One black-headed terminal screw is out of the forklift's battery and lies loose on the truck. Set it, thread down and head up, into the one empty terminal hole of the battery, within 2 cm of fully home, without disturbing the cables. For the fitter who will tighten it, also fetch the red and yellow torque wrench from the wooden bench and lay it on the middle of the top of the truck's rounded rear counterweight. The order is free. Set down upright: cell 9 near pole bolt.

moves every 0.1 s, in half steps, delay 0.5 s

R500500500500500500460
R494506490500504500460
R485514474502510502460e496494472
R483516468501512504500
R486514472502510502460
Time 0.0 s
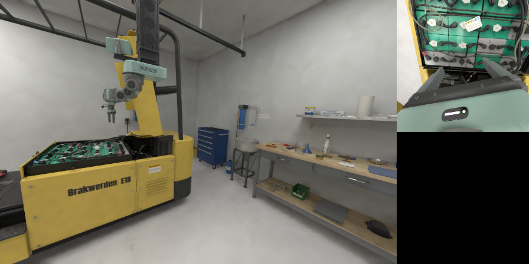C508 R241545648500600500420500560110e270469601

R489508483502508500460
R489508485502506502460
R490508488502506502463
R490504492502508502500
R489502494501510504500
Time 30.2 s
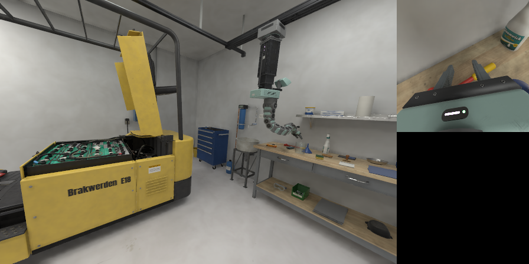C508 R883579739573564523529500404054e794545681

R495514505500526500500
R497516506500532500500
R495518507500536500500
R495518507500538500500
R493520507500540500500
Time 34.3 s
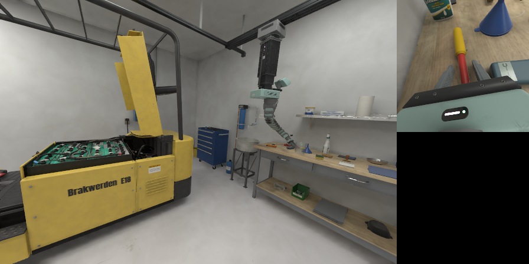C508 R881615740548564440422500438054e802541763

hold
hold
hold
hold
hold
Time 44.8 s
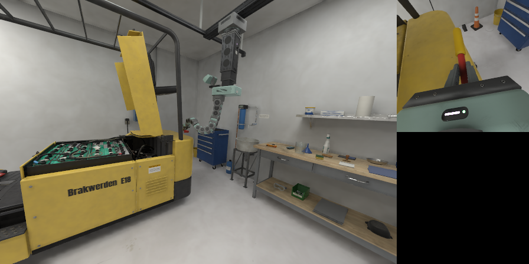C508 R445574771467565569590500543020e501555685

R398506520499470502500
R401508519502470501500
R407510515502470501500
R433522510499478502500
R461532505499488502500
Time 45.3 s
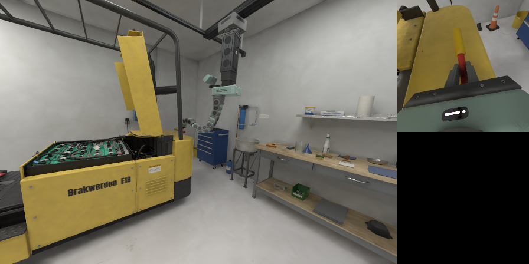C508 R423577776453564560579499562020e493553696

R483532501
R495524496
R498512499
hold
R500496500
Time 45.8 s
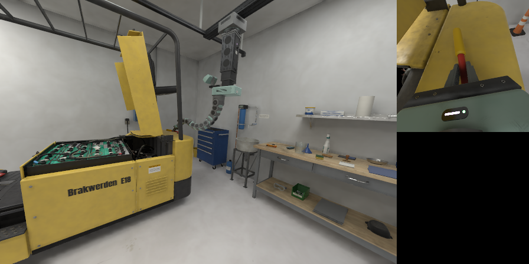C508 R398582781439564547561499579020e485549713

hold
hold
hold
hold
R496494502
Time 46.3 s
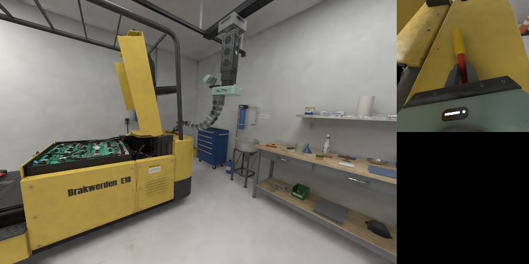C508 R396588781438564546559500581020e485551715

hold
R499494502
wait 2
R499498502
R500502500
R500506500
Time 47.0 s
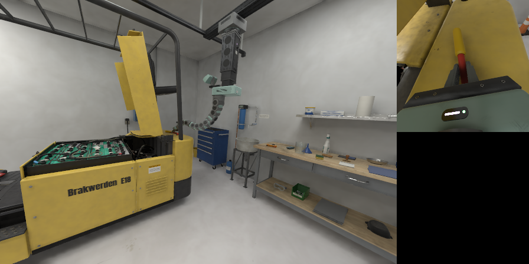C508 R396588781438564546559500581020e485551715

R500506500
R499506502
R500506500
R500508500
R500496500
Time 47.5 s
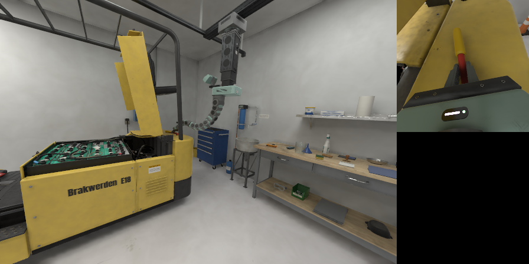C508 R396589781438564546559500581020e485551715

hold
hold
R500496500
hold
hold
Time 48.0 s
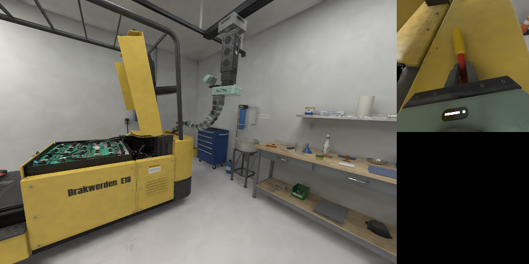C508 R396590781438564546559500581020e486552715

R499500502498500499526
hold
hold
hold
hold
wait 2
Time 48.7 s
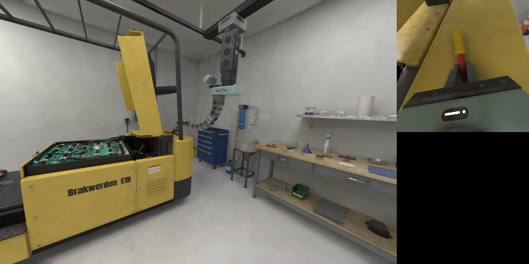C508 R396590781438564546559500581020e486552715

hold
R503496497
R508482494
R514466491
R519448490
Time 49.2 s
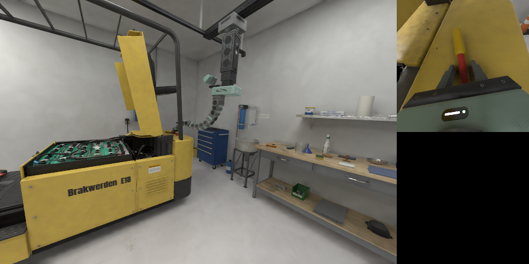C508 R396590781438564545559500581046e486551715

R524432494500500500529
R524422505502496501500
R525418520502494501500
R525422530500492500500
R522430530500494500500
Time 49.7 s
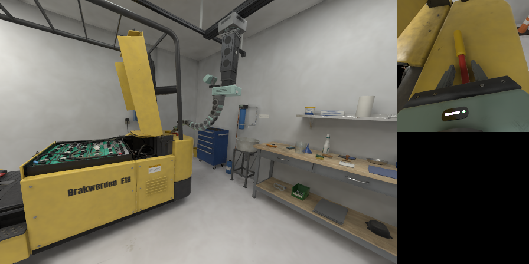C508 R398585780438564545559500581046e486551714

R517446526500494500500
R511462518
R506480511500498500500
hold
R500500500
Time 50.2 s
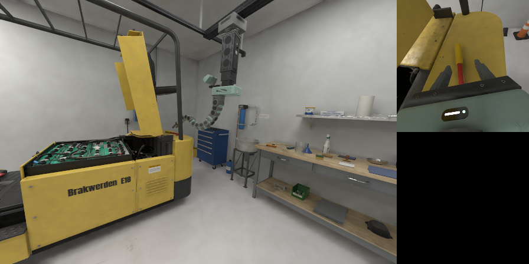C508 R405565784436563543555500583071e487544716

hold
hold
hold
R501500498
hold
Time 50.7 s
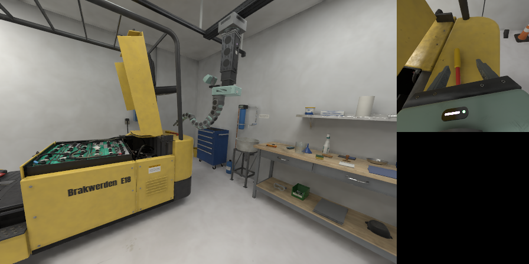C508 R407559787435563541553500585075e487540721

hold
hold
hold
hold
hold
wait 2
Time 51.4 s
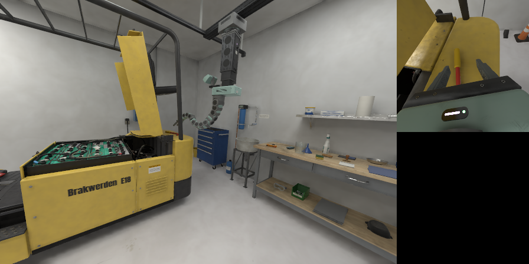C508 R407558786435563541553500585075e487540720

hold
hold
hold
hold
hold
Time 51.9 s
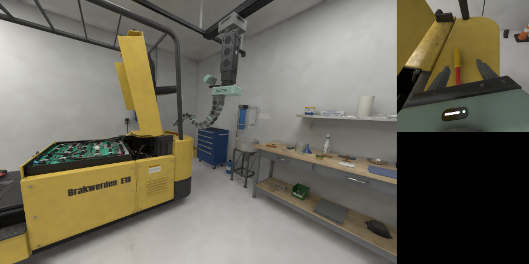C508 R407559786435563541553500585075e487540720

done
